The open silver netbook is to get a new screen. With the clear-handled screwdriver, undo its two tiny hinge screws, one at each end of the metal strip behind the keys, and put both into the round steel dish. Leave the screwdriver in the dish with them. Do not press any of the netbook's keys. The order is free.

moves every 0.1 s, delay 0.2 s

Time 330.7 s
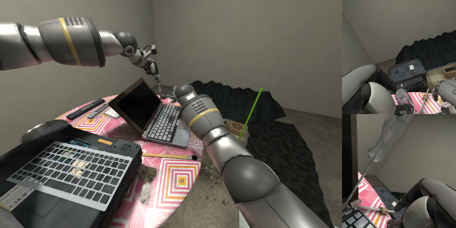C538 R503577388487590541503459591007t513525605i513553606m506537562r492534555l482533550e538559277 L483547383536593504485510402007t517475605i513449605m505462552r491464547l482465543e405507306

L501501501500520501500
L501501501500520501500
L501501501501519501500t498483494i503517493
L501501501501519501500
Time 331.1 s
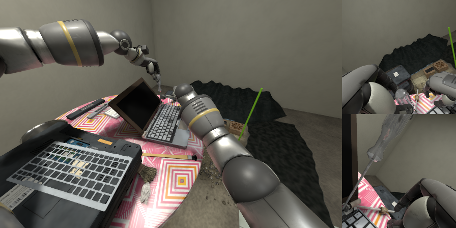C538 R503577388487590541503459591007t513525605i513553606m506537562r492534555l482533550e539559277 L483547383534594494457510410007t516475605i513449605m505462552r491464547l482465543e406510307

L500501501500520501500
L500501501500520501500
L501501501501519501500
L501502501501519501500
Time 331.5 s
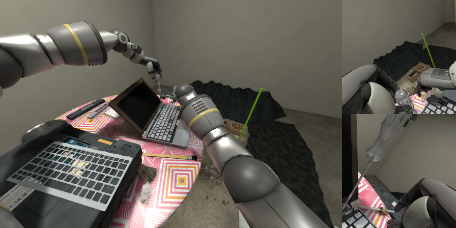C538 R503577388487590541503459591007t513525605i513553606m506537562r492534555l482533550e539559277 L483547384530594485433510427007t515476605i513450605m505462552r491464547l482465543e410514310

L501501500501519501500
L501501500501519501500
L501501501500519501500
L501501501500520501500
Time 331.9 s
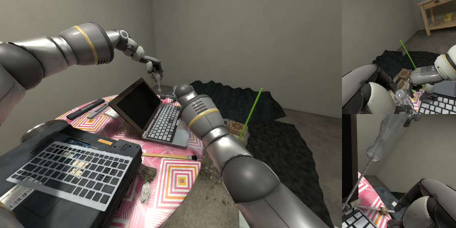C538 R503577388487590541503459591007t513525605i513553606m506537562r492534555l482533550e539559277 L484547383523595479414510449007t515476605i513450605m505462552r491464547l482465543e417516314

L501501501501520501500
L501501500501519501500
L501501500500516501500
L501501500500508501500t499482494
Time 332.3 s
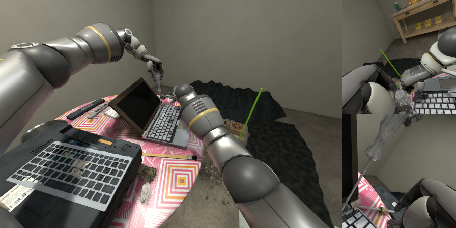C538 R503577388487590541503459591007t513525605i513553606m506537562r492534555l482533550e539559277 L484547383515595474403509477007t515476605i513450605m505462552r491464547l482465543e431517319

hold
hold
L500501501500500500500
hold
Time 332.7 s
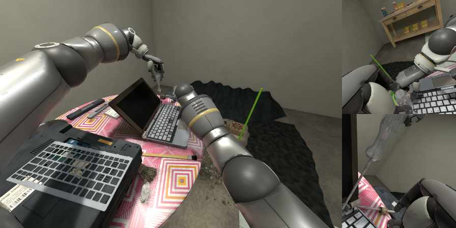C538 R503577388487590541503459591007t513525605i513553606m506537562r492534555l482533550e539559277 L484547383513595473402509484007t514476604i513449605m505462552r491464547l482465543e437517320

hold
L500502500
hold
L500503500500497500500
L500504500500489500500
L498503500500483500500
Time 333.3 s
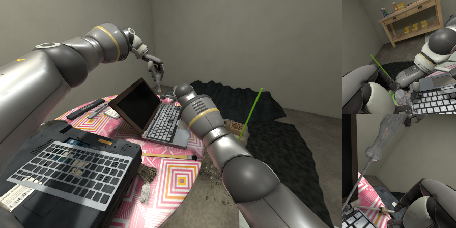C538 R503577388487590541503459591007t513525605i513553606m506537562r492534555l482533550e538559277 L484547383513595473402509484007t514476604i513449605m505462552r491464547l482465543e435517320

L498504500499481499500
L499504500499480499500
L499504500499480499500
L499504500499480499500
